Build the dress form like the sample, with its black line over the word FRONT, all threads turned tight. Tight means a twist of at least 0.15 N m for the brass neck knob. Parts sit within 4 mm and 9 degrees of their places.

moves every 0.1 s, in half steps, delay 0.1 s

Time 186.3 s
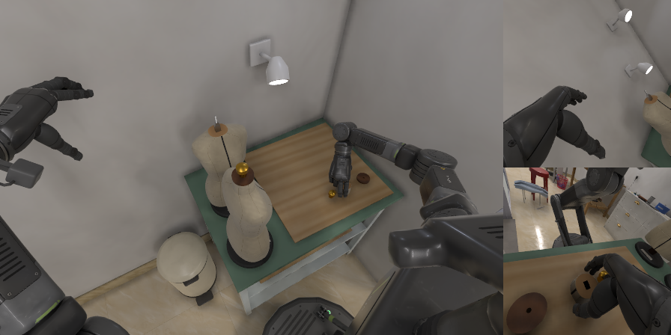C553 R586721394520598493468500405068t515505624i524588626m506588625r490540566l479539560e627656366 L420581339509582557488557419096t515512623i521394624m504394625r487393622l472396602e443610250

Rt500501500i500497500m500497500
Rt500506500i500498500m500497500r500500499l500500499
Rt501515498i499494499m500494498r500500497l500500497
R500498498t502525495i499488498m500488497l501500497
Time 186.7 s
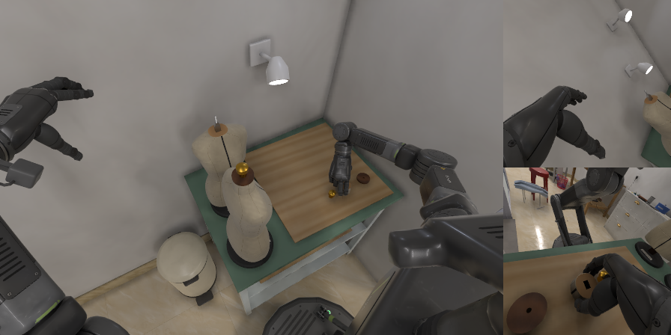C553 R586721395520598494468500405051t515513624i524580626m506579625r490540566l478539559e627656366 L420581339509582557488557419096t515512623i521394624m504394625r487393622l472396602e443610250

Rm500488497r500500497
Rt501524495i499487498m500486497r500500497l501501498
Rm500485497l501501498
Rr500500497l500500498
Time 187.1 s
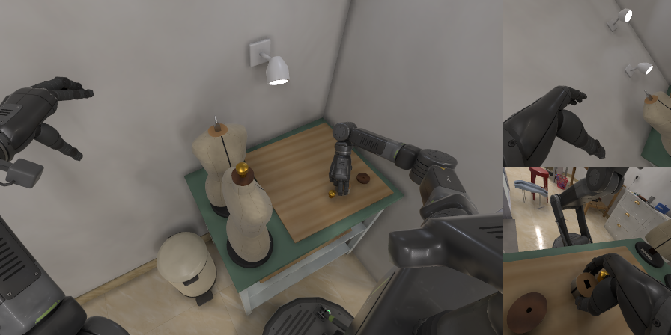C553 R586721395520598494468500405046t516517624i524578625m506578625r490540562l479540556e627656366 L420581339509582557488557419096t515512623i521394624m504394625r487393622l472396602e443610250

Rm500486497r500501497l500500498
hold
Rt501522496i499490499m499487497r500501497l500501498
Rm499488497l500501498
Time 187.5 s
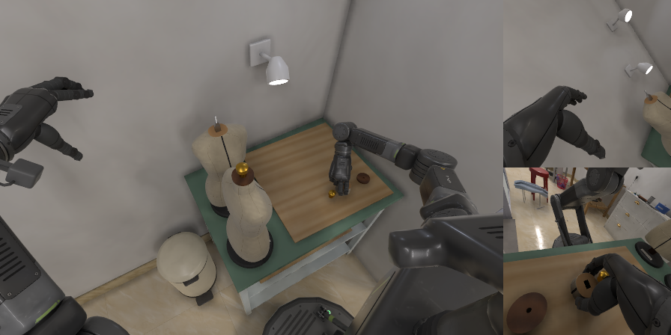C553 R586721395520598494468500405045t516517624i524577625m507578625r490541559l479540553e627656366 L420581339509582557488557419096t515512623i521394624m504394625r487393622l472396602e443610250

R500488498t501521496r500501498
R500470498t501520496i499491499l500501499
R500456498t500520496m500489497r500501499l500501499
R500454498t500519496r499501499
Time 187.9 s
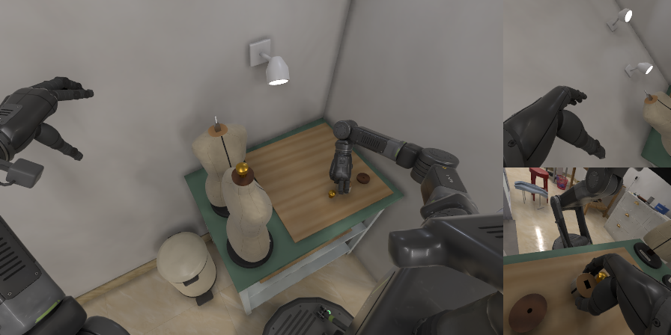C553 R586717395520598494468500405046t516517624i524577626m506578625r490542556l478541552e628655366 L420581339509582557488557419096t515512623i521394624m504394625r487393622l472396602e443610250

R500466498
hold
hold
hold
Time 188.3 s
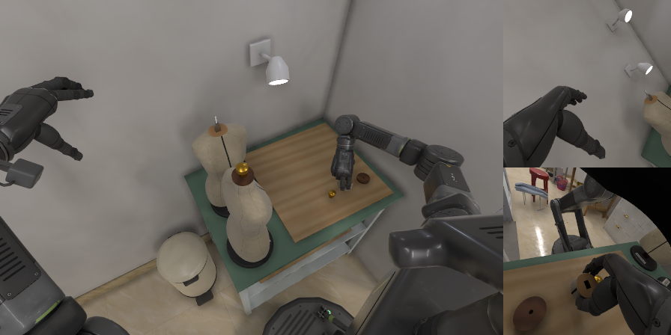C553 R586712395520598494468500405046t515517624i524577626m506578625r489542556l478542551e630652367 L420581339509582557488557419096t515512623i521394624m504394625r487393622l472396602e443610250

hold
R482478497500508500500
R464456498500516500500
R444434498500524500500e489476515
R434422498500528500500e487472517
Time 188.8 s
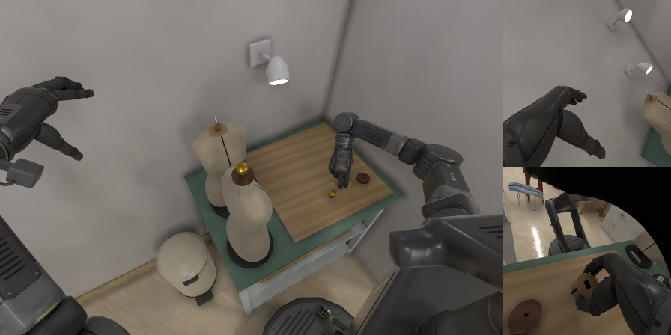C553 R582708395520598492463500407046t515517624i524577626m506578625r489542556l478542551e629652367 L420581339509582557487557419096t515512623i521394624m504394625r487393622l472396602e443610250

R430414498500532500500
R430414498500534502500
R428414497500534502500
R426414497500534500500
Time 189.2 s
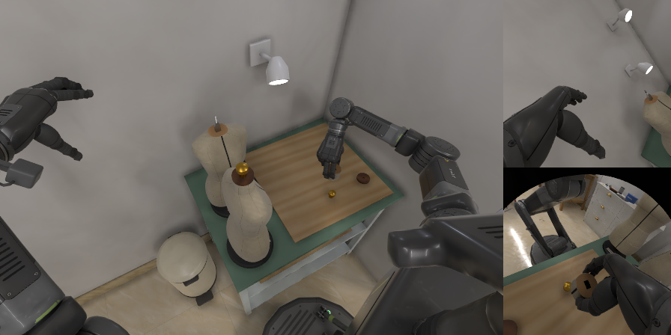C553 R568692395517598488444500417046t515517624i524577626m506578625r489542556l478542551e625648370 L420581339509582557488557419096t515512623i521394624m504394625r487393622l472396602e443610250

R428414497500536500500
R428412497500536500500
R428414497500536500500
R428414497500536500500
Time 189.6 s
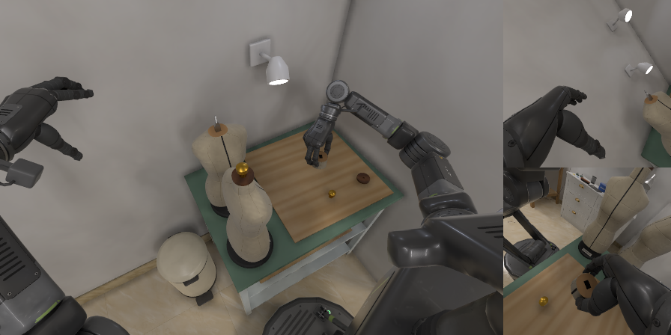C553 R552674394514598484425500434046t515517624i524577626m506578625r489542556l478542551e618646374 L420581339509582557488557419096t515512623i521394624m504394625r487393622l472396602e443610250

R430416498500536500500
R428414495500536500500
R428414495502536502500
R428414495502536502500
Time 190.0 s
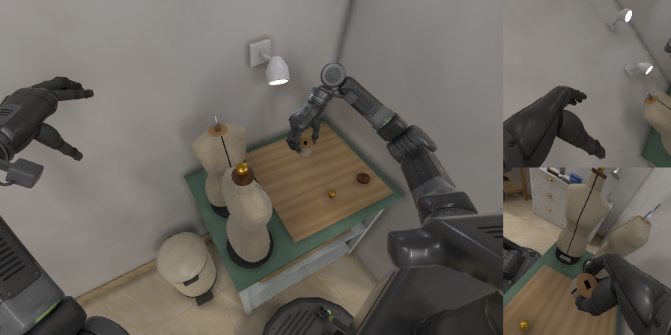C553 R537657394510598481410500455046t515517624i524577626m506578625r489542556l478542551e609642377 L420581339509582557488557419096t515512623i521394624m504394625r487393622l472396602e443610250

R428414497500536500500e447462513
R428414497500536500500
R430414496500536500500
R430416496500534500500
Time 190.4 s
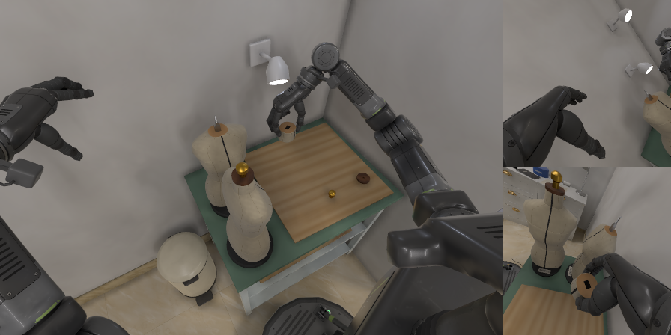C553 R522639394504598479402500480046t515517624i524577626m506578625r489542556l478542551e598635380 L420581339509582557488557419096t515512623i521394624m504394625r487393622l472396602e443610250

R428416495502534500500
R428414495502534502500
R430414496502534502500
R428416495500532500500
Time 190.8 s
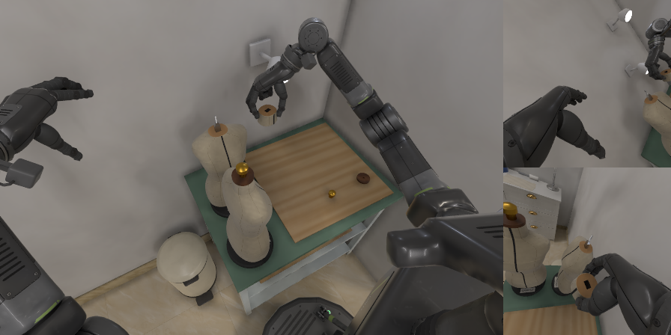C553 R506622394499598479400500505046t515517624i524577626m506578625r489542556l478542551e584624380 L420581339509582557488557419096t515512623i521394624m504394625r487393622l472396602e443610250

R421424489500530500500
R413438480502526500500
R408470470502518500500
R408498462
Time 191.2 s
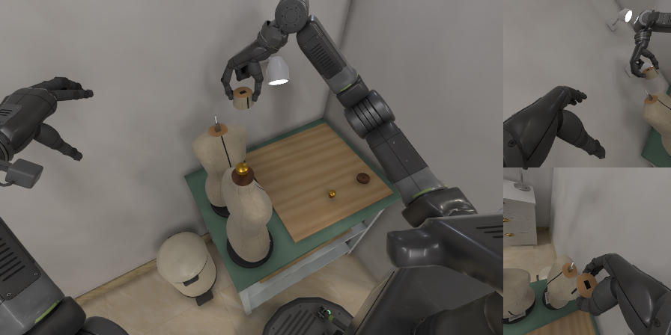C553 R489606392495598480404500526046t515517624i524577626m506578625r489542556l478542551e569611376 L420581339509582557488557419096t515512623i521394624m504394625r487393622l472396602e443610250

R426512465500504502500
R450512473
R479508485t502520496i498491498m501489497r500501500
R494502494
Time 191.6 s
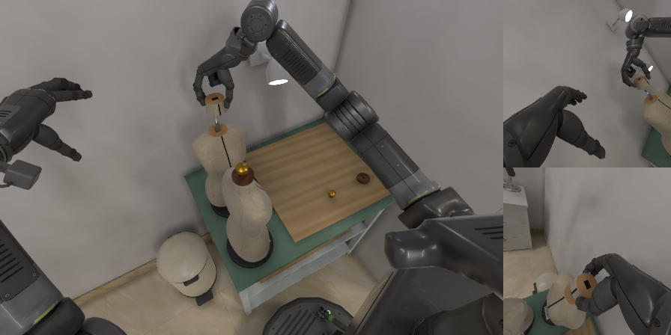C553 R473607386494598480405500531046t515517624i524577626m506578625r489542556l478542551e558609371 L420581339509582557488557419096t515512623i521394624m504394625r487393622l472396602e443610250

hold
hold
Rt501523495i499490498m500488497
hold
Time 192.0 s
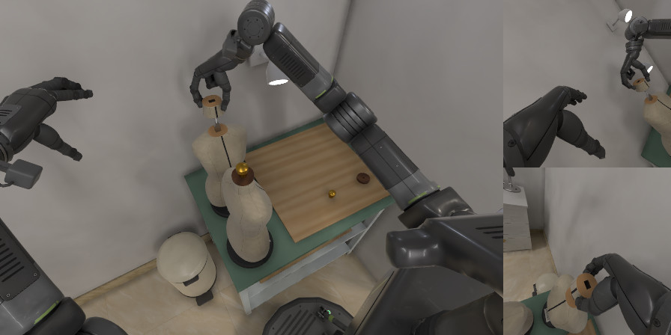C553 R472608385493598480405500531046t515516624i523577625m506578625r490543556l478542551e557609370 L420581339509582557488557419096t515512623i521394624m504394625r487393622l472396602e443610250

R504498498
R506498500
hold
hold
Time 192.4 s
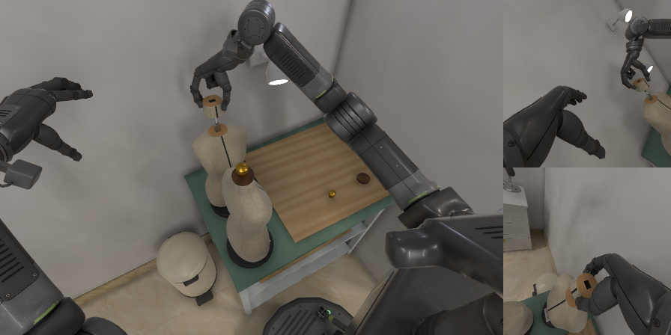C553 R473608385493598480405500531045t515517624i524577625m506578625r490543556l478542551e557609370 L420581339509582557488557419096t515512623i521394624m504394625r487393622l472396602e443610250

hold
R502506498504498498500e504496502
R502516498508496497500
R502524498
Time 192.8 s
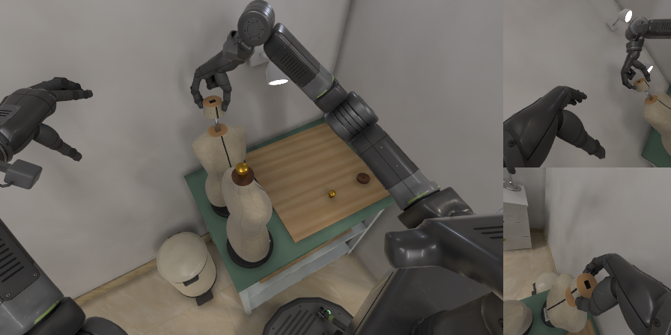C553 R473609385495598482405500530045t515517624i524577625m506578625r490543556l478542551e558609371 L420581339509582557488557419096t515512623i521394624m504394625r487393622l472396602e443610250

R500524496
R502526498
R504526498
R502526498
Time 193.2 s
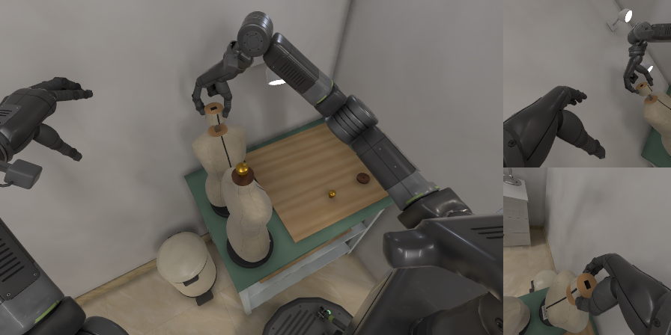C553 R473615385495598483404500529045t515517624i524577625m506578625r490543556l478542551e559612372 L420581339509582557488557419096t515512623i521394624m504394625r487393622l472396602e443610250

R502526498
R502526498
R502528500
R502528498
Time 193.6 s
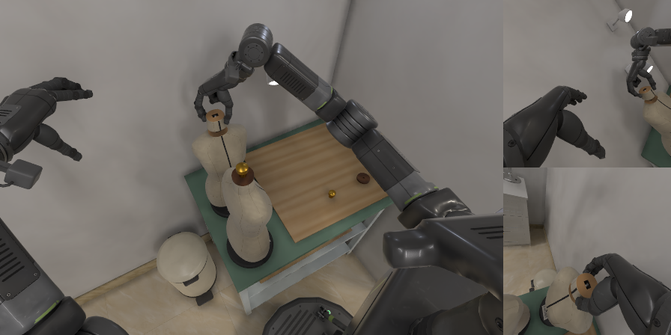C553 R473621385495598483404500529045t515517624i524577625m506578625r490543556l478542551e561617373 L420581339509582557488557419096t515512623i521394624m504394625r487393622l472396602e443610250

R502526498
R502514498
hold
hold
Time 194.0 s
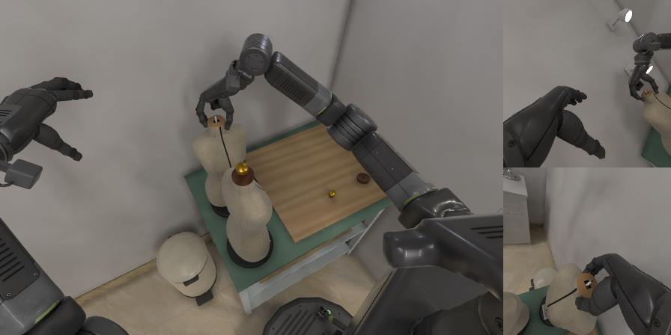C553 R473625385495598483404500529045t515517624i524577625m506578625r490543556l478542551e562621374 L420581339509582557488557419096t515512623i521394624m504394625r487393622l472396602e443610250

Rt501517497i499493499m500491498
Rt500506500i500497500m500497500
Rt500499500i500501500m500501500
Rt500499500i500501500m500501500
Rt500499500i500502500m500502500
Rt500498500i500502500m500502500
Rt500494500i500506500m500506500r500499501l500499501
Rt500489500i500511500m500510500r500500503l500500503
Rr500499505l500499504
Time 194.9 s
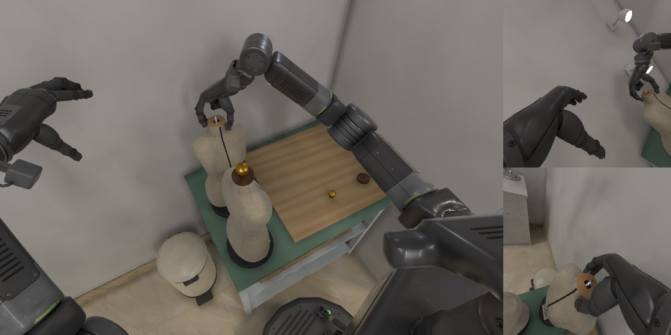C553 R473625385495598483404500529056t515511625i524582625m506583626r490543556l478542551e562621374 L420581339509582557488557419096t515512623i521394624m504394625r487393622l472396602e443610250

Rr501497505l501498506
Rr500498505
Rr500500503l501499502
Rr500501503l500500502
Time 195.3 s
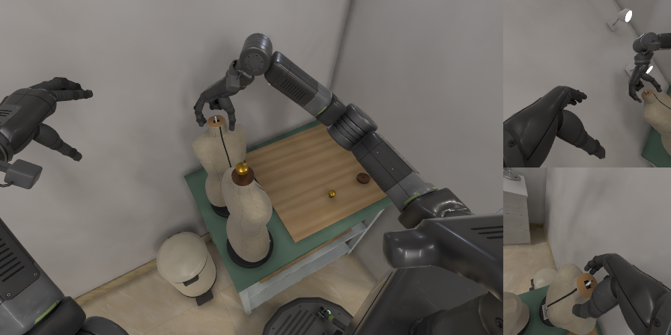C553 R473625385495598483404500529072t515503625i524590625m506590626r490540563l478539557e562621374 L420581339509582557488557419096t515512623i521394624m504394625r487393622l472396602e443610250

Rr500500502
R502496500
R505484510r500499501l501500501
R511470523r500500501
R514460537r500500501
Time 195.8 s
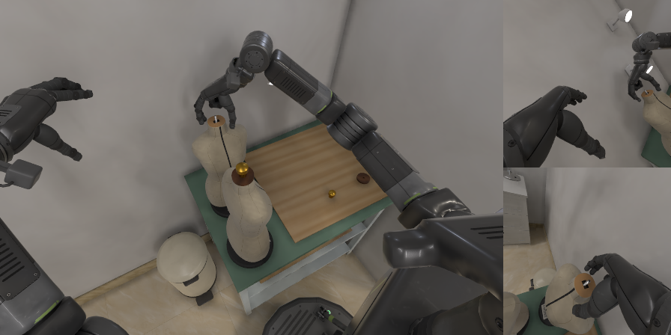C553 R473623387495598483404500529072t515503625i524590625m506590626r490540565l478539559e562620374 L420581339509582557488557419096t515512623i521394624m504394625r487393622l472396602e443610250

R517460545
R515464543
R512474533
R507486516
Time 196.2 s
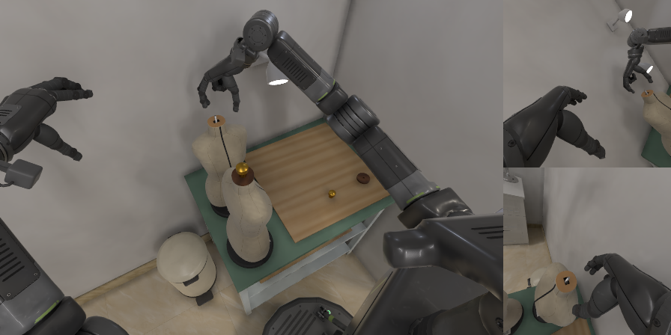C553 R476616396495598483404500529072t515503625i524590625m506590626r490540566l479540560e561613373 L420581339509582557488557419096t515512623i521394624m504394625r487393622l472396602e443610250

hold
hold
hold
Re490508495
Re479518491
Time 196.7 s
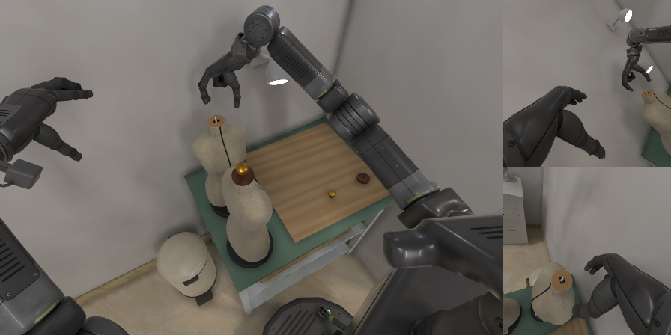C553 R476615397495598483404500529072t515503625i524590625m506590626r490540566l479540560e560611372 L420581339509582557488557419096t515512623i521394624m504394625r487393622l472396602e443610250

Re473522488
Re473524486
Re469520484
R502496498e467516482
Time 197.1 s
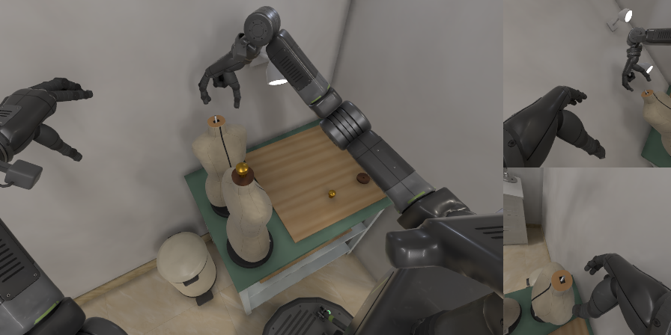C553 R476615397495598483404500529072t515503625i524590625m506590626r490540566l479540560e556615370 L420581339509582557488557419096t515512623i521394624m504394625r487393622l472396602e443610250

Re467516480
Re469514480
Re473510480
hold
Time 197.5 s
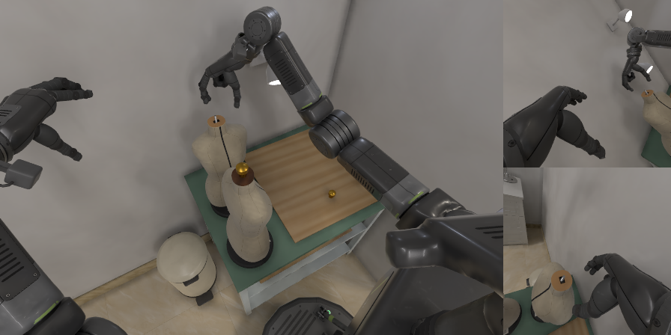C553 R476615397495598483404500529072t515503625i524590625m506590626r490540566l479540560e549619367 L420581339509582557488557419096t515512623i521394624m504394625r487393622l472396602e443610250

hold
hold
R526512500502504500500t500503500i500497500m500497500
R552530501502508500500t500506500i499496500
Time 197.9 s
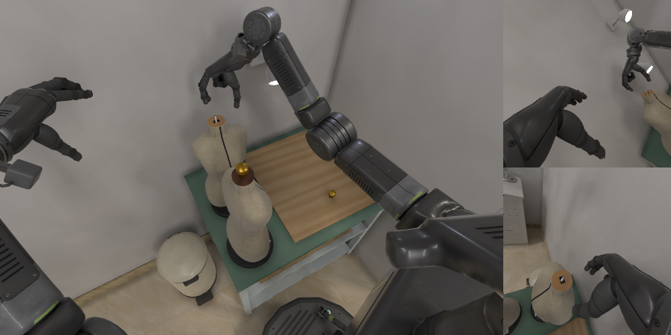C553 R476615397495598483404500529072t515503625i524590625m506590626r490540566l479540560e547620365 L420581339509582557488557419096t515512623i521394624m504394625r487393622l472396602e443610250

R580550505502512500500t500501500i500498500m500498500
R596558508502516500500t500505500i500497500m500497499e578588533
R606564509502518498500t500499500i500501500m500499500e612576539
R610566507502518498500e640560539
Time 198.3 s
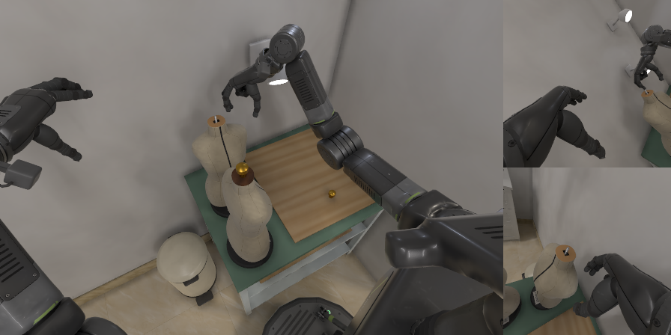C553 R493626399493599486408499539064t515507625i524586625m506587625r490540566l479540560e558636371 L420581339509582557488557419096t515512623i521394624m504394625r487393622l472396602e443610250

R606566505500518498500i500501500m500501500e652540532
R606568503500518498500t500499500e645538515
R606568505500518498500e631544496
R606566505502518498500
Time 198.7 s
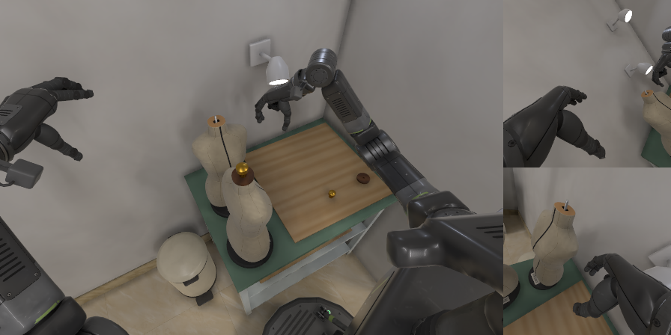C553 R515641400493599489414499551066t515506625i524587625m506587625r490540566l479540560e588647377 L420581339509582557488557419096t515512623i521394624m504394625r487393622l472396602e443610250

R604566505502518498500
R604564505502518498500
R604564505500518498500
R604566505502518498500e614520447
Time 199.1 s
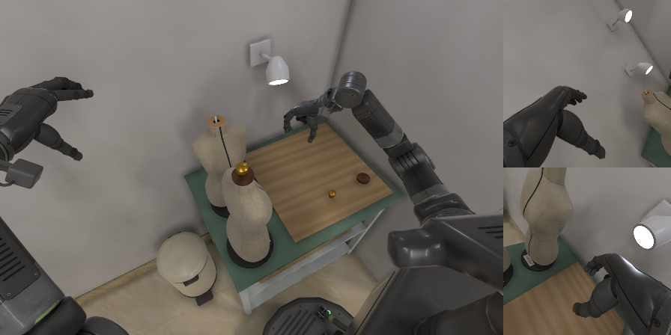C553 R537655402492599492421499562066t515506625i524587625m506587625r490540566l479540560e614655371 L420581339509582557488557419096t515512623i521394624m504394625r487393622l472396602e443610250

R602566505502518496500e600524440
R602566505502518496500e583534431
R600566504502518498500e565546424
R602566505502518498500e549556417
